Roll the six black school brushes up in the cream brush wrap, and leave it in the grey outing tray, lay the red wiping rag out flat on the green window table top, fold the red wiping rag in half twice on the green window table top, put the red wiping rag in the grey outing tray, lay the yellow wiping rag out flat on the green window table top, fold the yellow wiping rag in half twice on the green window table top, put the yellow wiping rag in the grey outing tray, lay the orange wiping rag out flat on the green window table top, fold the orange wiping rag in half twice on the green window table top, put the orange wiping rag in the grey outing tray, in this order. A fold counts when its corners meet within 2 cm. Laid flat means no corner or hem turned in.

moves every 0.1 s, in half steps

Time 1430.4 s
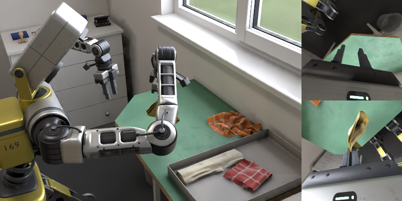C530 R500666541490593534466529411004e500650460 L446688589512599492548501588041e376631627

R535498465495520502500
R534498467495520502500
R536498468495518502500
R537498466495518502500
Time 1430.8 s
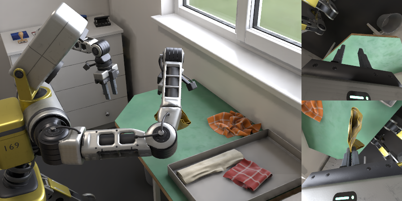C530 R508665534493594532453525415004e500649455 L446688589512599492548501588041e375632627

R535498465497520503500
R534498467497520503500
R534498467497518503500
R534500467495518502500e496488473
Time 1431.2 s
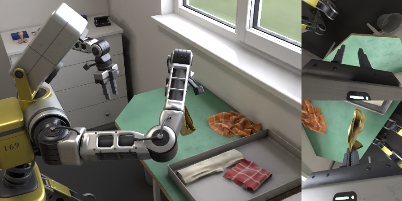C530 R516665527495595531441522422004e500648450 L446688589512599492548501588041e375632627

R534500467497520503500e498480476
R534498467497520501500e497484478
R534498467497518501500e498492482
R535500465497518503500
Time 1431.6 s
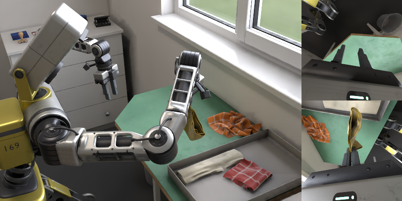C530 R523665520498596529431519431004e499646445 L446688589512599492548501588041e375632627

R534500467499518504500
R535502465497520503500
R535500465497520503500
R534500467497520501500
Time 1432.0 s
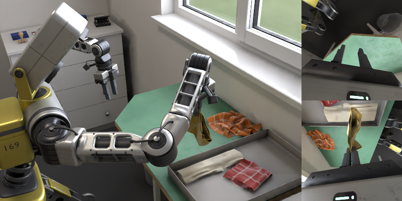C530 R530665513499596527421516441004e499645442 L446688589512599492548501588041e376632627

R534500467499518502500
R532500467499518502500
R532500467499520502500
R532502467499520502500
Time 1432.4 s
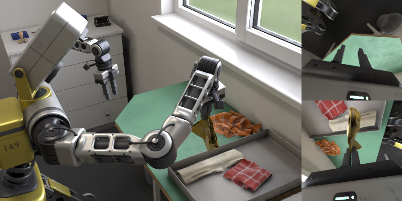C530 R538665506501596527413514452004e498645439 L446688589512599492548501588041e376632627

R535502465499518504500
R535504465499518504500
R532504467499520502500
R532506467497520501500
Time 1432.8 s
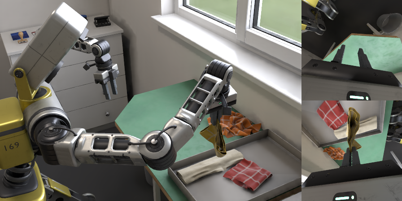C530 R545666498503597526407512465004e498644438 L446688589512599492548501588041e376632627

R532506467497518501500
R532508467499518502500
R533508465499520502500
R533508465499520502500
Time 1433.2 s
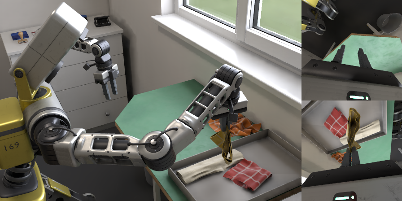C530 R552667491505597525403510478004e498644437 L446688589512599492548501588041e376632627

R532508467499520502500
R533510465499518502500
R533510465501518503500
R532510467501520503500
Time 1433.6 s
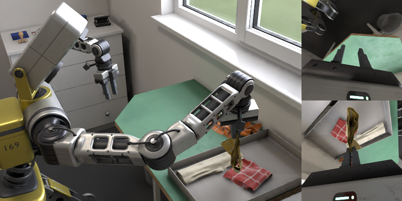C530 R559669484506597524401508491004e498643437 L446688589512599492548501588041e376632627

R532510467499520502500
R532510467500518500500
R532512467500518500500
R532512467499520502500
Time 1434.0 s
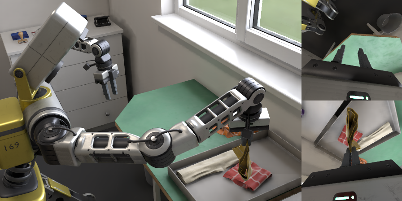C530 R566672477508597523400507505004e498643439 L446688589512599492548501588041e376632627

R530510468499518502500
R518506479500512500500
hold
hold
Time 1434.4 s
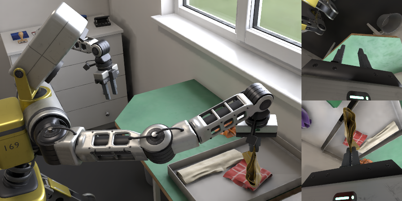C530 R570673472510597523401506514004e498642441 L446688589512599492548501588041e376632627

hold
hold
hold
hold
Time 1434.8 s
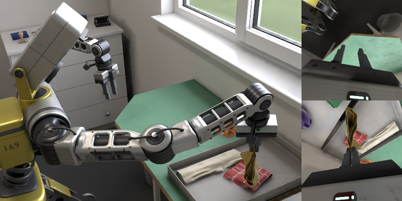C530 R570673472510597522401506514004e498642441 L446688589512599492548501588041e376632627

hold
hold
hold
hold
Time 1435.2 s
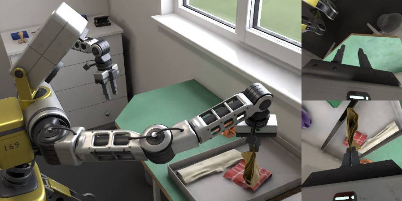C530 R570673472510597522401506514004e498642441 L446688589512599492548501588041e376632627

hold
hold
hold
hold
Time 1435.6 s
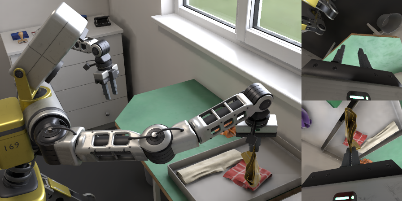C530 R570673472510597522401506514004e498642441 L446688589512599492548501588041e376632627

hold
hold
hold
hold
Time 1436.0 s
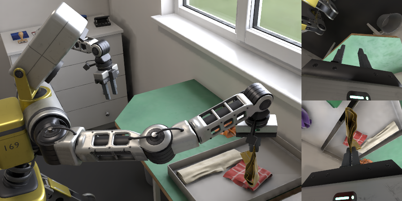C530 R570673472510597522401506514004e498642441 L446688589512599492548501588041e376632627

hold
hold
hold
hold
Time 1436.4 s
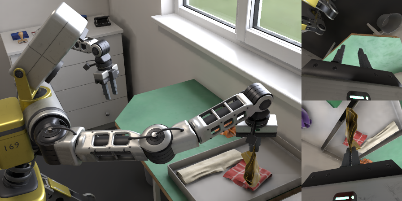C530 R570673472510597522401506514004e498642441 L446688589512599492548501588041e376632627

hold
hold
hold
R494504500
R487508500
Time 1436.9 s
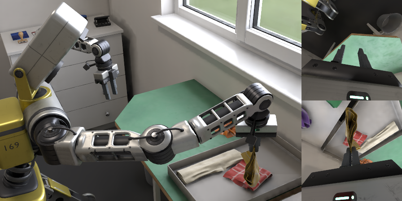C530 R569673472510597522401507514004e498642440 L446688589512599492548501588041e376632627

R485512501
R487514502
R487518500
R488522498
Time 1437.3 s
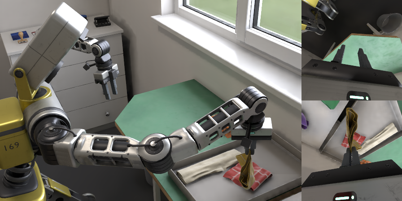C530 R567676472510597522401507514004e497645435 L446688589512599492548501588041e376632627

R490526499501500498500
R489530501499500497500
R487530502499500496500
R484530503499500496500
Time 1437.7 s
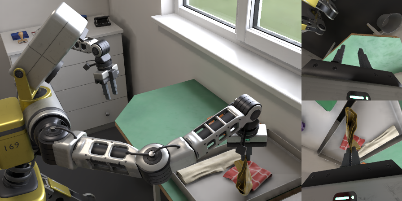C530 R564682472512597522401509514004e496650430 L446688589512599492548501588041e376632627

R480530502498500493500
R480530504498500493500
R478530503497500490500
R476530502498500489500
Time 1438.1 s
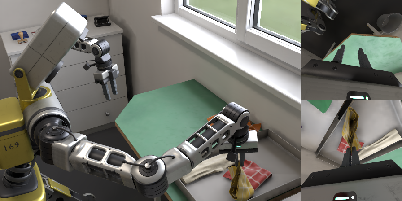C530 R560689473517596520402515514004e493654422 L446688589512599492548501588041e376632627

R473530504498500487500
R473528504496500486500
R473528506496500486500
R471528505496500486500
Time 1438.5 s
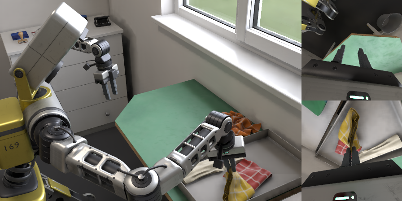C530 R554695474527594518404525513004e488656415 L446688589512599492548501588041e376632627

R471526505497500484500
R471526505495500484500
R471528505495500484500
R471528505496500482500
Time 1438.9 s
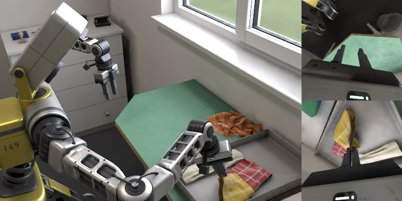C530 R548701475539591515408537512004e484658409 L446688589512599492548501588041e376632627

R472526503496500482500
R473524504495500484500
R475522504497498484500
R480520504497500484500
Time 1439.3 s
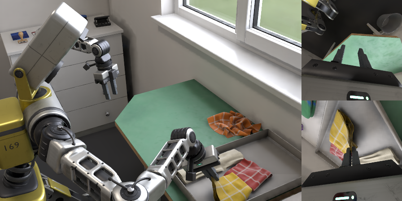C530 R542706476550586513413549511004e480659405 L446688589512599492548501588041e376632627

R482518502496500486500
R482516504496500486500
R484514505496500486500e493518496
R487512502496500488500e491534497
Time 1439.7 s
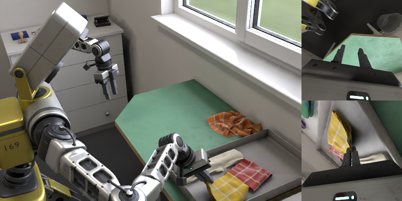C530 R538709476559580511419558510004e479661404 L446688589512599492548501588041e376632627

R494508500498500493500e491528497
hold
R500498500
hold
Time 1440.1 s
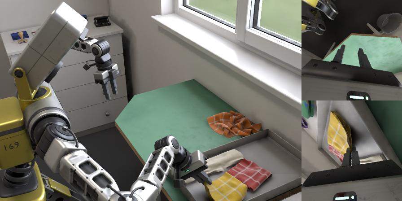C530 R537710476561578510421561509004e478664404 L446688589512599492548501588041e376631627

hold
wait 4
R508492496502502507500
R516482495506502515500
R522474497508502520500
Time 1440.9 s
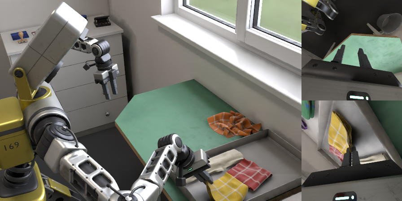C530 R539709476557581511418556511004e478663404 L446688589512599492548501588041e376631627

R522472497508502520500
R522470497506502519500
R522468497506502519500
R524464498508504520500
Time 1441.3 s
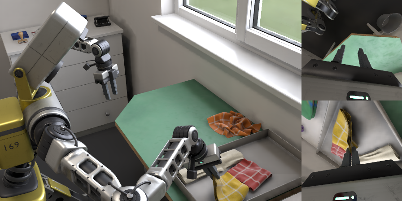C530 R544702475545588514411543515004e481662407 L446688589512599492548501588041e376631627

R524462498507504522500
R525458496506502521500
R524454498506500521500
R522452497506502519500
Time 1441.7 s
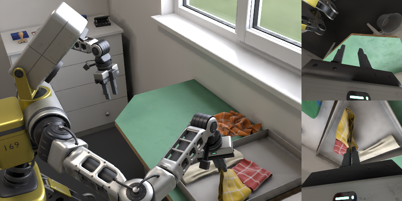C530 R549693475531593518406528518004e486661412 L446688589512599492548501588041e376631627

R518454498506502519500
R515454499505500516500
R513454498504498514500
R510454497502494513500
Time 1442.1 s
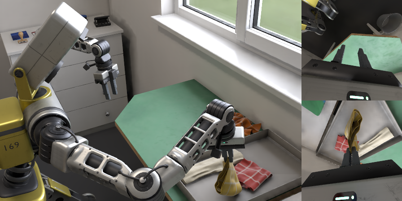C530 R552683474519596522403515519004e490658419 L446688589512599492548501588041e376631627

R507454498502492513500
R506458500500490513500
R504464499499486510500
R503468499497480508500
